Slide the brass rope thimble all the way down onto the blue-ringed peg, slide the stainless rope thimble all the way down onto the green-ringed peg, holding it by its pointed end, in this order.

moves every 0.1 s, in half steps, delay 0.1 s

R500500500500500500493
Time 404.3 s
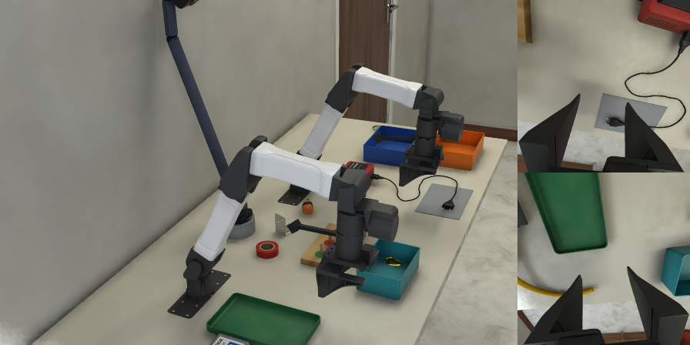C526 R523717551499600501548499588075 L594719680499600500548501588075

R511502509501500498500
R524504524501500496478
R545506546502502494500
R563508571504502490481
R579508592503502487500
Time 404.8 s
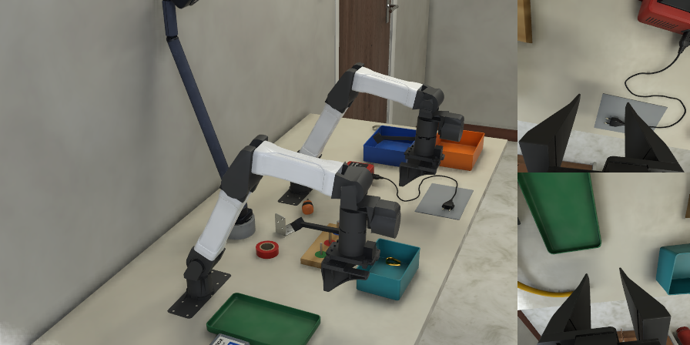C526 R527717556501600502549498587040 L594719680499600500548501588075

R588506603503502484484
R594504608504502483500
R597506611504500483500
R599510612504500483500
R598512613503500484500
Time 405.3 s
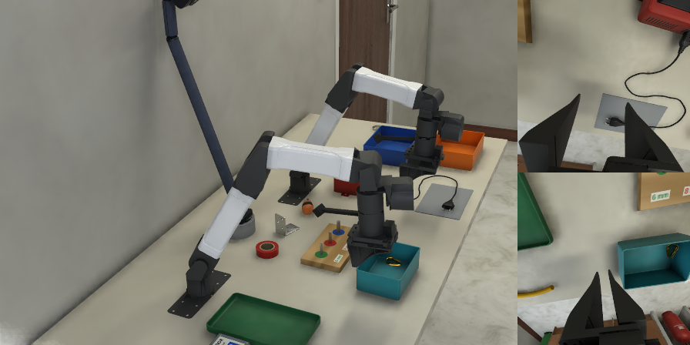C526 R545718577512599504548490587016 L594719680499600500548501588075

R596514612503500484500
R593516609502498486500
R583516600500498487500
R567516587499498492500
R552514571501500493500
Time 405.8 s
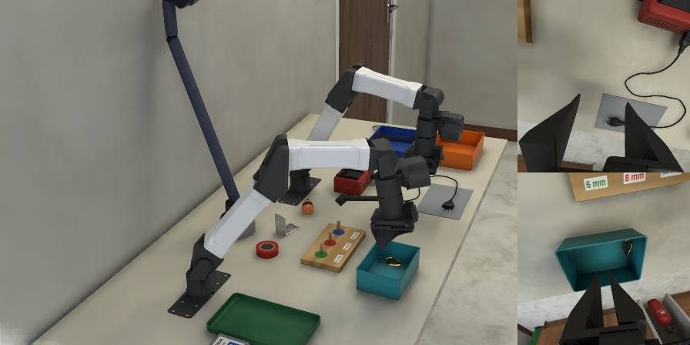C526 R563720599523597506546484587016 L594719680499600500548501588075

R539512555
R524510539
R514508523500500500500
hold
hold
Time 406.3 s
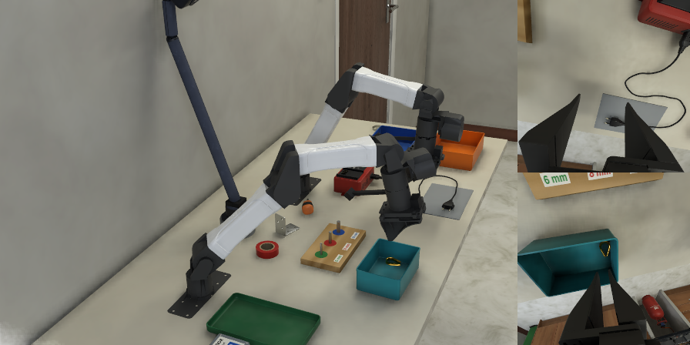C526 R570721608527596507545481587016 L594719680499600500548501588075

hold
R502520507502502504500
R501536511503506508500
R501554508508512512500
R500566503508516515500
R499562507506510511500
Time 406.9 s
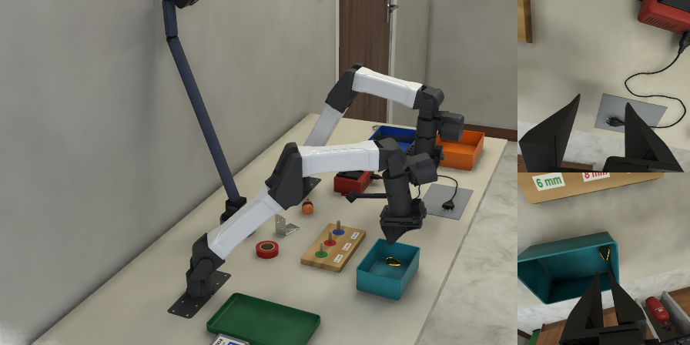C526 R570725609524597508549481585016 L594719680499600500548501588075

R501554508505506504500
R500548506
R497542503
R499518502
R504502501
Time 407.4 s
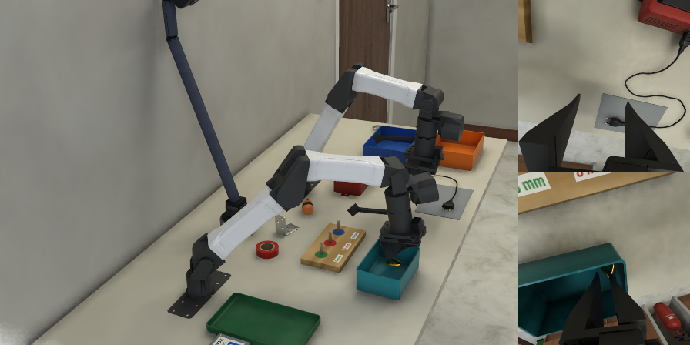C526 R570737610520598509553481583016 L594719680499600500548501588075

R503494503501500496500
hold
hold
hold
R502498494500502497500
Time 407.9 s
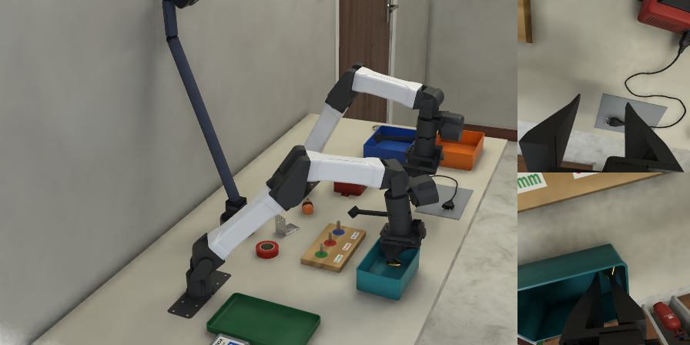C526 R570737610521597509553481583016 L594719680499600500548501588075

R505506488497504497500
R505514488
R504520490498504499500
R501526493
R500528494499502502500
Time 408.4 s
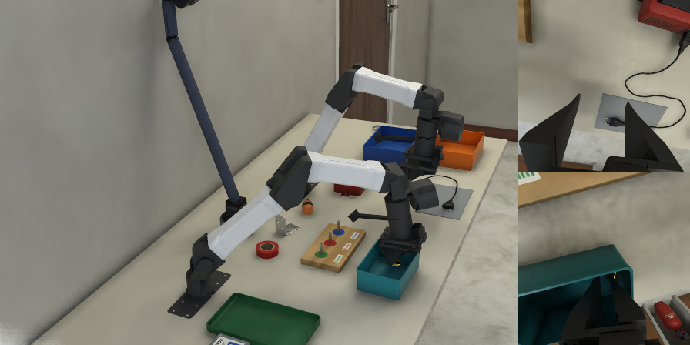C526 R571741609521597508554482582016 L594719680499600500548501588075

R500520494
R498520493
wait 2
R502512494500500503500
R507506492
R513502491500498503500
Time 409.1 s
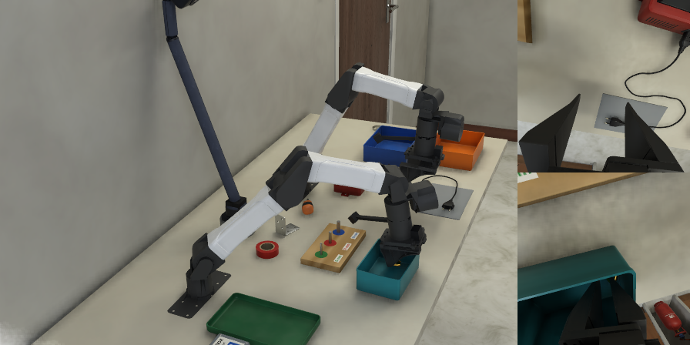C526 R571741609521597508553481582016 L594719680499600500548501588075

R518502489499498502500
R513496491490492496500
R506490490480486493500
R502492483471482491500
R499494483471482491500
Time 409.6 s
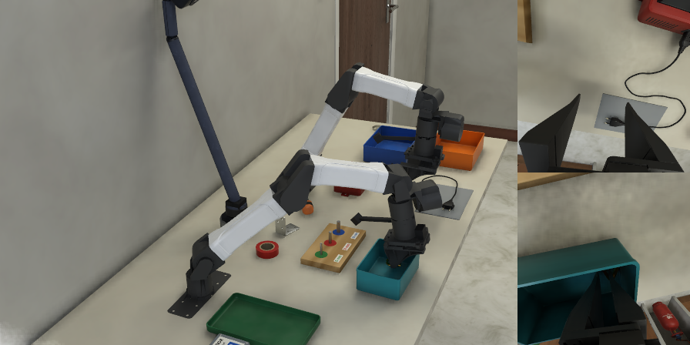C526 R573741607522598503549486586016 L594719680499600500548501588075

R494494489478486492500
R491494498488494495500
R493498502
R494504500
hold
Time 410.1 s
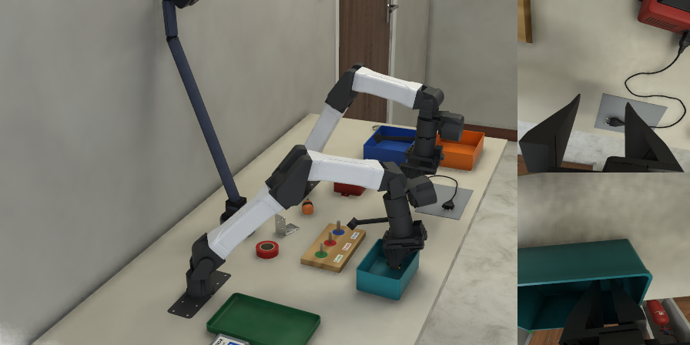C526 R572742606525597494544494590016 L594719680499600500548501588075

R496504502499500502500
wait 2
R496504502499500502497
hold
R494504500499500502497
hold
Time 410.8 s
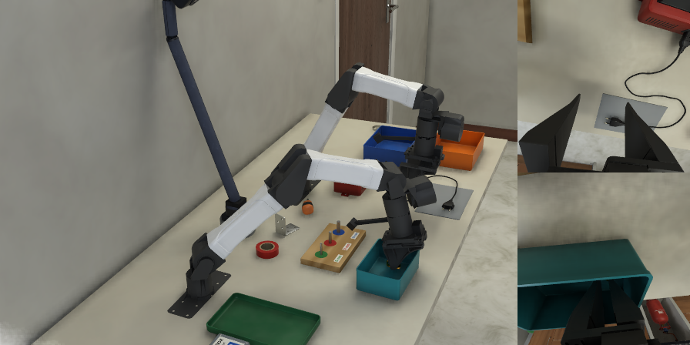C526 R572742606526596494544494590013 L594719680499600500548501588075

R496504502499500502497
hold
R496504502499500502497
hold
hold
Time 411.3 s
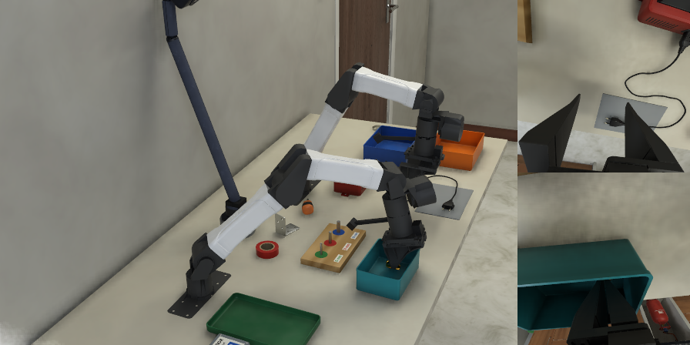C526 R572742606526596494544494590004 L594719680499600500548501588075

R496504502499500502507
hold
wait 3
R497480500498500499500
R500454497500500497500
R498422493
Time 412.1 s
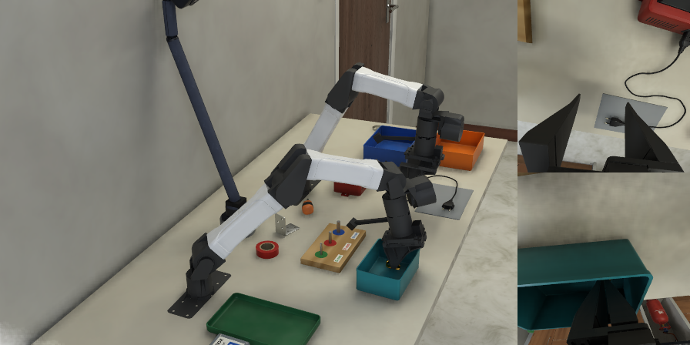C526 R572741606525597494544494590004 L594719680499600500548501588075

R498392496501498493500
R489380519505490491500
R469384548511478491500
R449414580518466494500
R437448610522454496500
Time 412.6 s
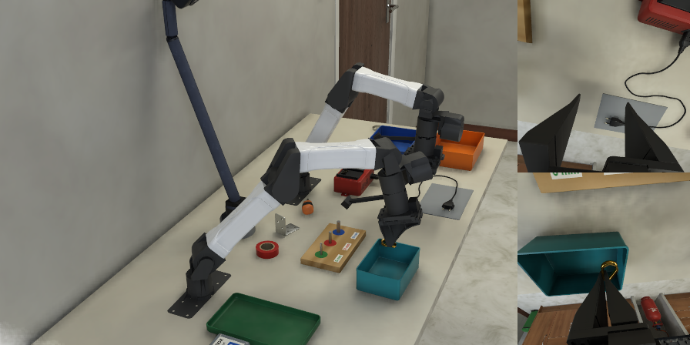C526 R568724609527596499538490592004 L594719680499600500548501588075

R424476625523446498500
R420490626524442497500
R425492618524442494500
R428492607521444491500
R437492594519450490500
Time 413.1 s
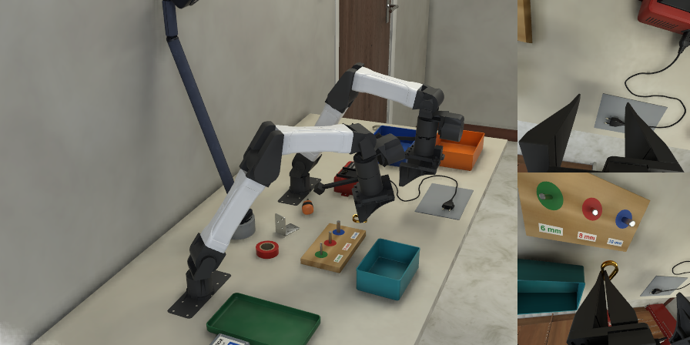C526 R553721634523594525500474597004 L594719680499600500548501588075

R448498579516458490500
R464508554
R479518530504488495500
R490516515
R495508509
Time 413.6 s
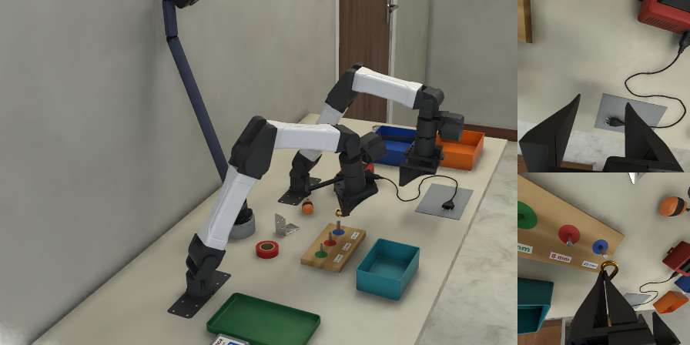C526 R545724647520591536480467592004 L594719680499600500548501588075

R499498504
hold
hold
R500510500503498500500
R503524497503498503500
R503530500
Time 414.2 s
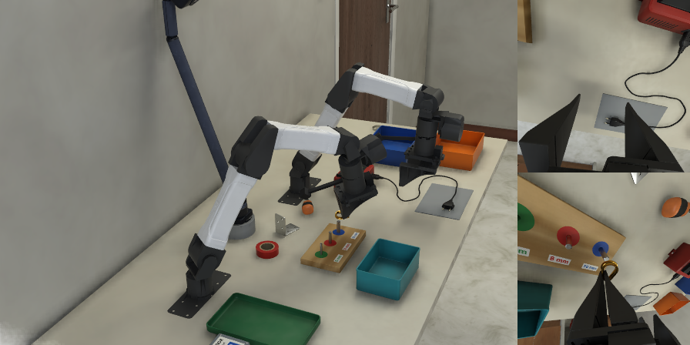C526 R545725647520591537479467592004 L594719680499600500548501588075

R503532500503498503500
R501540498
R498550496
R497554495
R500554494
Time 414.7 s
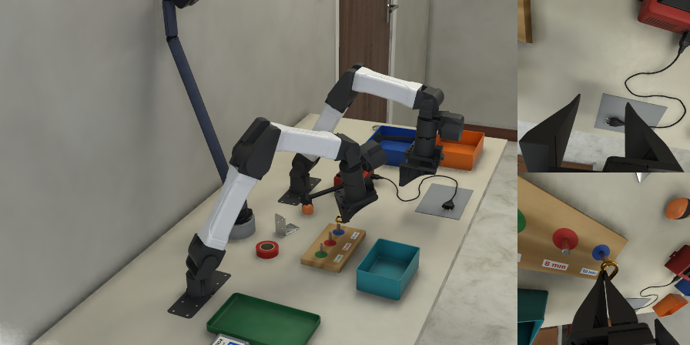C526 R545730647519590539478466591004 L594719680499600500548501588075

R501546496
R501536498
R500526497
hold
R500516497
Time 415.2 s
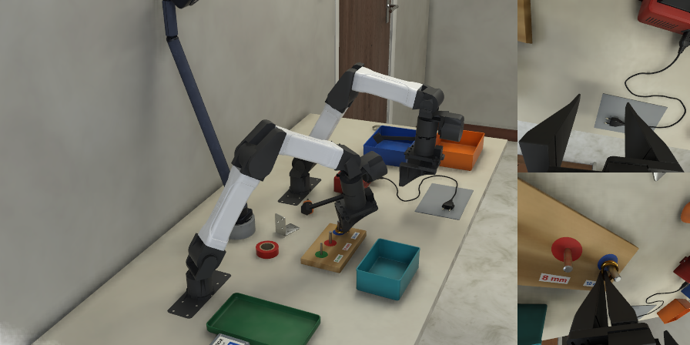C526 R545737647519590539479465591004 L594719680499600500548501588075

hold
R500512497499500502510
R501506496500500500505
R502504491
R502504491
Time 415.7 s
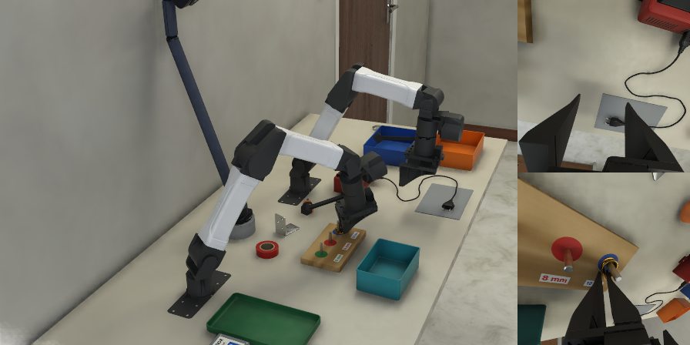C526 R546736647519590539479465591008 L594719680499600500548501588075

R501500493
R502482494500500500500
R505460494501500498500
R512434492
R517418493
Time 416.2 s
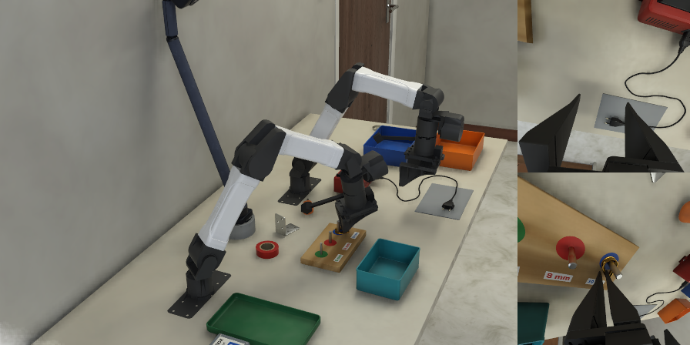C526 R545734646518590539479465591008 L594719680499600500548501588075

R519418493501500496500
R517428493501498498500
R514444493500498500500
R511462494
hold
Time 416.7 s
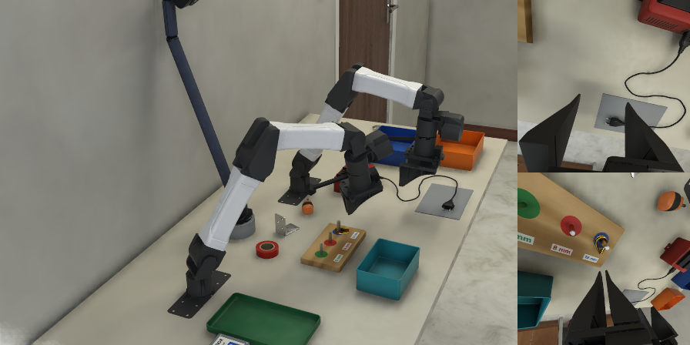C526 R548720645520590539478465591008 L594719680499600500548501588075

R500500497
hold
R501506498500500503500
R503506497
R505504485499494502500
R508502470498488499503
R512496447498476496500
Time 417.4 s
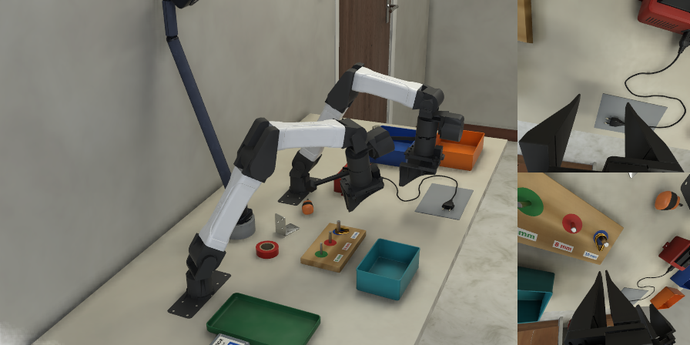C526 R548718644519590539478466591008 L594719680499600500548501588075

R514494425497468495503
R518496402495458490500
R518500384494452489500
R519506374493446486500
R516512374493442486500
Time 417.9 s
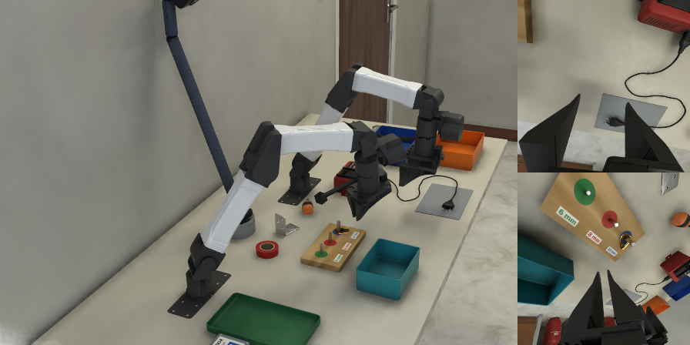C526 R551717627515591539455471584013 L594719680499600500548501588075

R515520381495440485500
R513522393495444485500
R512522410496452486500
R512518425498460490500
R513516442498470493500
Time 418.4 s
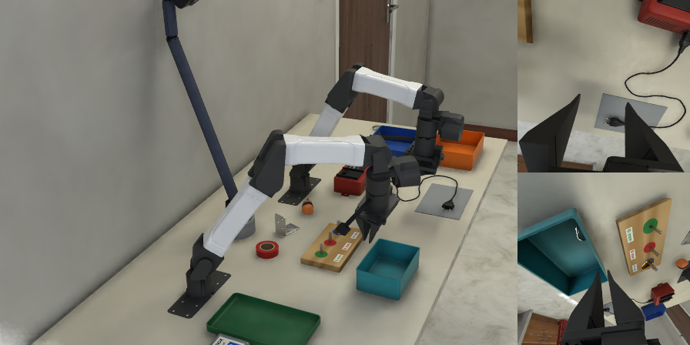C526 R554720603509592539422482560013 L594719680499600500548501588075

R511512457497478495500
R506510471498486496500
R504508483498492499500
hold
hold
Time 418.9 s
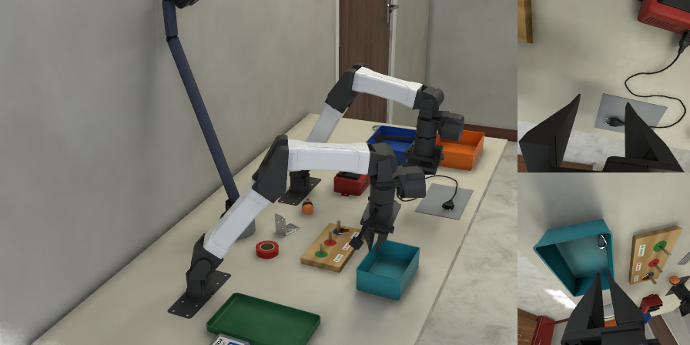C526 R556722594507592539413487547013 L594719680499600500548501588075

hold
R498518496499502504500
R494534498498502511500
R490554499498502517500
R486570498497502521500
R489568498
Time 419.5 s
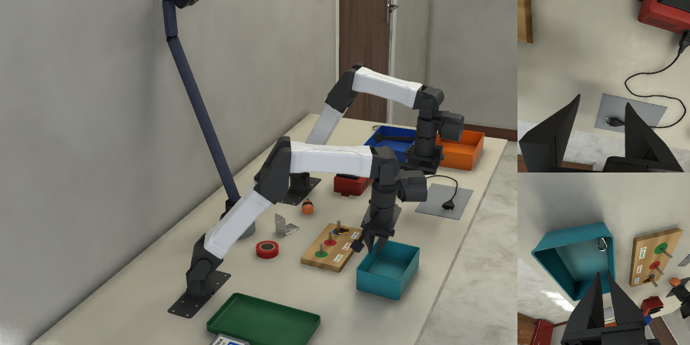C526 R555725595504592538413484547013 L594719680499600500548501588075

R493562496498502509500
R495558496
R493560499499500504500
R492546501
R494530498
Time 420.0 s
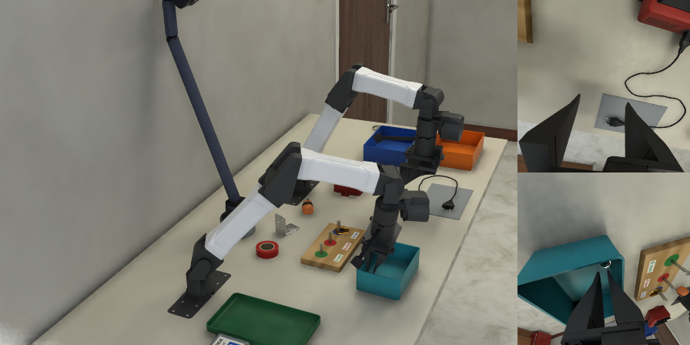C526 R554737594499593538414480548013 L594719680499600500548501588075

R497518497499502504500
hold
hold
hold
R498518496500502503500
R498524496503504503500
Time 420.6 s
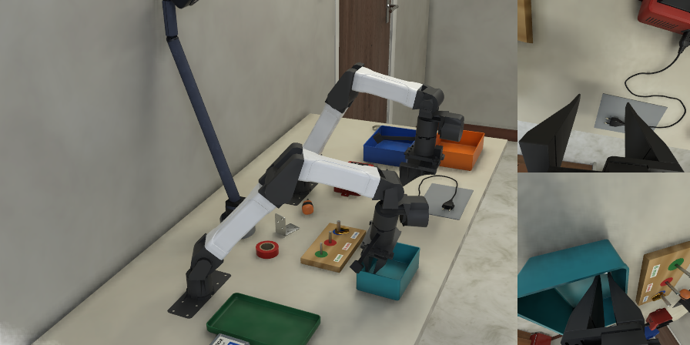C526 R554739594499593538415479548013 L594719680499600500548501588075

R496528499
R496530499
R496528499
R497526497
hold
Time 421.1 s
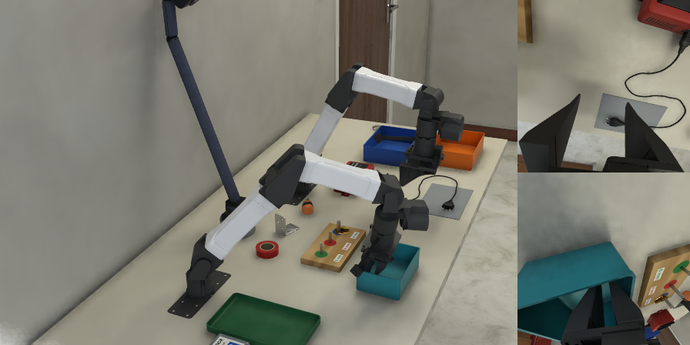C526 R554742594499592539415479548013 L594719680499600500548501588075

hold
R491504492500502503500
R488490487497500500500
R487490481498500499500
R494490479497500495500
R506490478496500483500
R514490478494500474500
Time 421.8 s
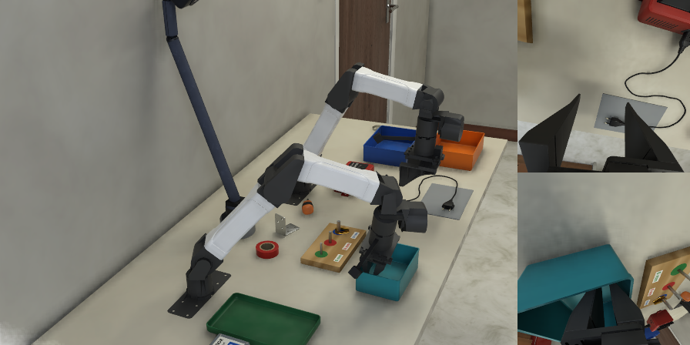C526 R553741592500592538415480548013 L594719680499600500548501588075

R518490479493500465500
R521494481493500465500
R512508489
R504520495497498492500
R498520496
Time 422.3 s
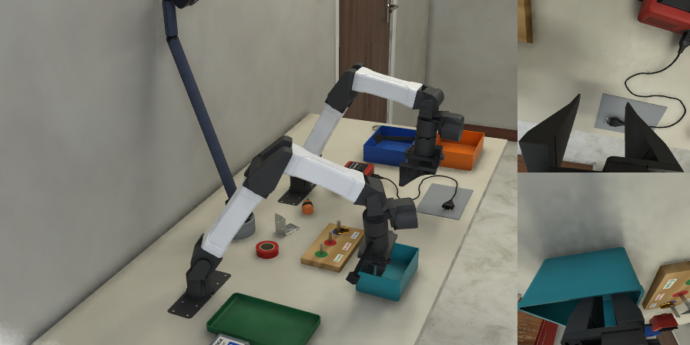C526 R556742590517592535413498549013 L594719680499600500548501588075

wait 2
R497518497497500500497
hold
R497518495497500500497
R497518495
R495518496499500502497
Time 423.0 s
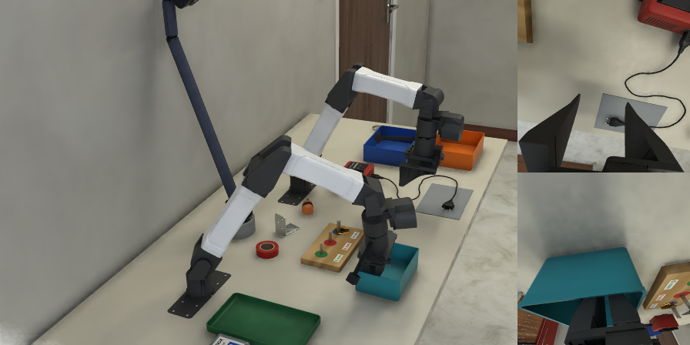C526 R557742590519592535413499549008 L594719680499600500548501588075

hold
hold
R491526495498498506500
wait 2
R498492499499500502500
R503458500498500499500
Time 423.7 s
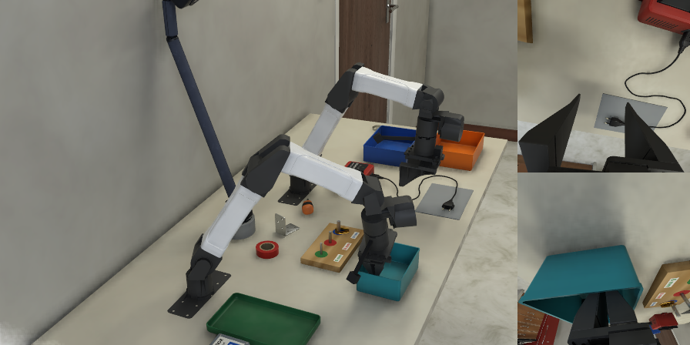C526 R557741590520591536413500549003 L594719680499600500548501588075

R506422500
R502398504
R483390525503504500497
R458396551509506505500
R432426576511510512500
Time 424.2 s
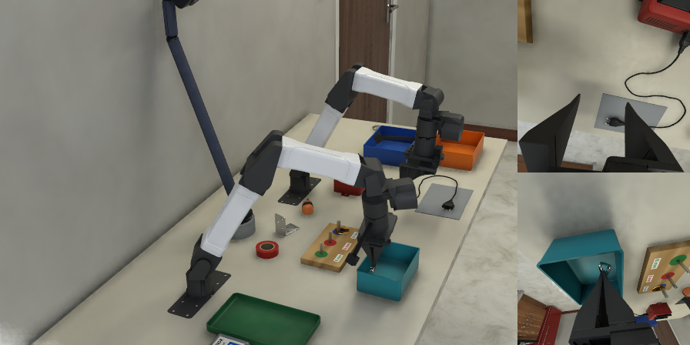C526 R555727592518592536413497550000 L594719680499600500548501588075

R413458591513510516500
R398482600511508520500
R391496599511504520500
R402502589510502519500
R416506576508500515500
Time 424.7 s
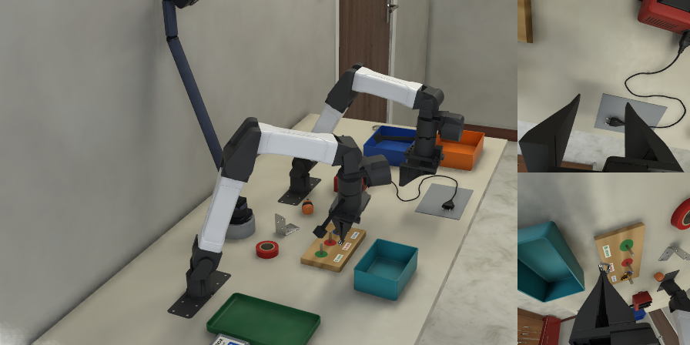C526 R537721611508590543417482553000 L594719680499600500548501588075

R443514554
R468522531
R486520517502500501500
R492514509
hold
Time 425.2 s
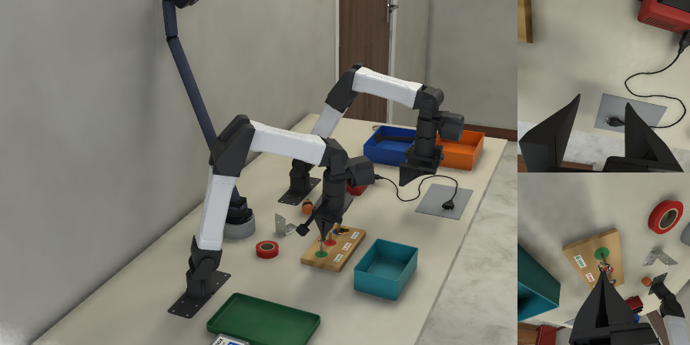C526 R528725619502590544418476553000 L594719680499600500548501588075

hold
hold
R491492489
R485490471504500501500
R477498453509500511500
R470512440514502520500
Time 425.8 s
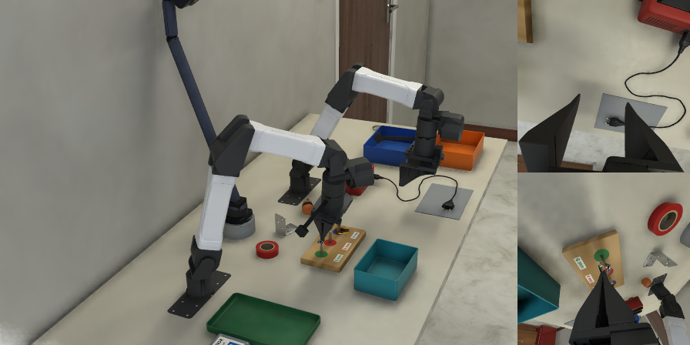C526 R527725618502589545418475552000 L594719680499600500548501588075

R465526433517502526500
R464540437516500527500
R472558452
R482570469505500510500
R489566482
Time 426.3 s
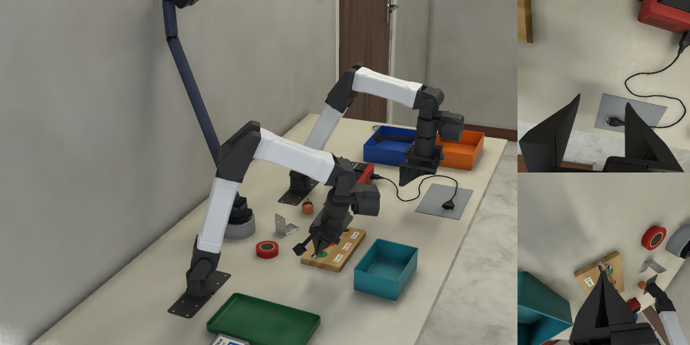C526 R522730605490585552423460550000 L594719680499600500548501588075

R494554492
R497540497
R496532499
R496524499
R496518499500500503513
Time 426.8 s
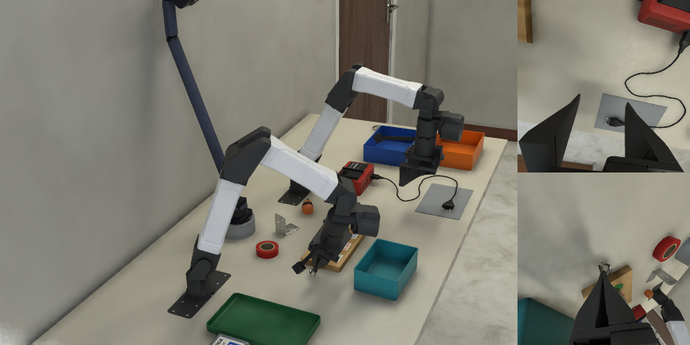C526 R521739603490584553423460550000 L594719680499600500548501588075

hold
hold
hold
hold
hold
R494516498
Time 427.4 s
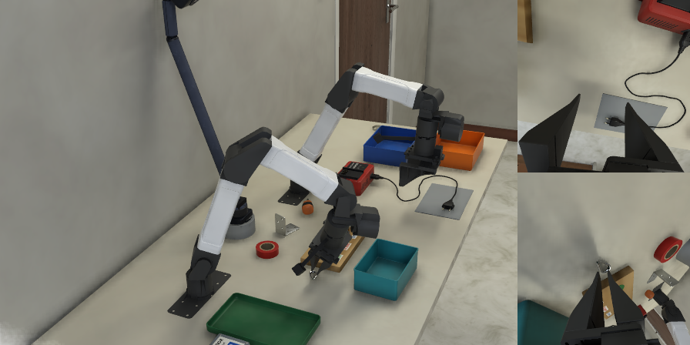C526 R521740603490584553423460550013 L594719680499600500548501588075

hold
hold
hold
R500502503494488489500
R502496507486474477500
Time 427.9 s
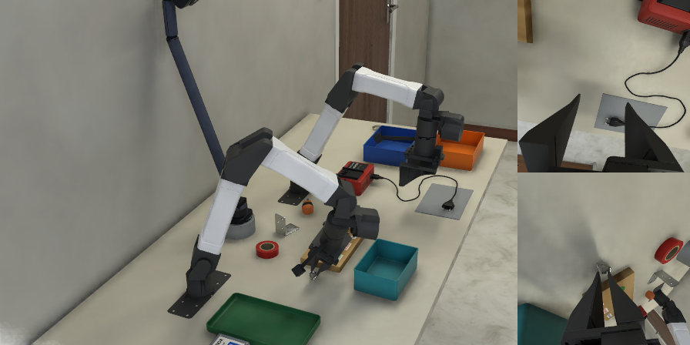C526 R520741603490584553424459550013 L594719680499600500548501588075

R500492506478460465500
R500488506473450458500
R500490503474454459500
R500494500479462466500
R498496499487476478500
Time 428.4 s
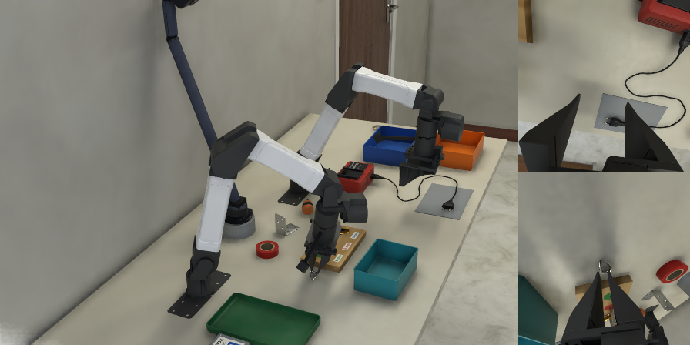C526 R521740604497592538407484532013 L594719680499600500548501588075

R497498500492486488500
R499498502
hold
hold
hold
